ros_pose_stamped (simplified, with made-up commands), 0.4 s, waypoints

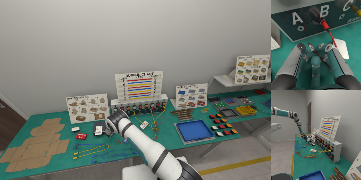R 674 254 16, 73 -30 -62, -68 -36 -64, 20, tips 0 -16 146, 16 -5 147, 10 13 146, 12 -17 93, -16 -5 147. Base. Camera 27 176 1009, 76 -12 -64, -16 -99 0
pose: {position: {x: 0.6735, y: 0.2540, z: 0.0162}, orientation: {x: -0.709, y: 0.552, z: -0.422, w: 0.120}}
gripper: {position: 0.0196}
thumb: {thumb_x: 0.0000, thumb_y: -0.0163, thumb_z: 0.1465}
index: {index_x: 0.0157, index_y: -0.0052, index_z: 0.1469}
middle: {middle_x: 0.0097, middle_y: 0.0129, middle_z: 0.1464}
ring: {ring_x: 0.0122, ring_y: -0.0169, ring_z: 0.0931}
little: {little_x: -0.0158, little_y: -0.0052, little_z: 0.1465}
base: {forward: 0.0000, left: 0.0000, turn_left: 0.000}

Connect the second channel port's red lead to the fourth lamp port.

pose: {position: {x: 0.6745, y: 0.2599, z: 0.0142}, orientation: {x: -0.719, y: 0.539, z: -0.420, w: 0.128}}
gripper: {position: 0.0195}
thumb: {thumb_x: 0.0000, thumb_y: -0.0164, thumb_z: 0.1462}
index: {index_x: 0.0163, index_y: -0.0049, index_z: 0.1468}
middle: {middle_x: 0.0092, middle_y: 0.0140, middle_z: 0.1472}
ring: {ring_x: 0.0127, ring_y: -0.0174, ring_z: 0.0934}
little: {little_x: -0.0157, little_y: -0.0041, little_z: 0.1471}
base: {forward: 0.0002, left: 0.0000, turn_left: 0.000}
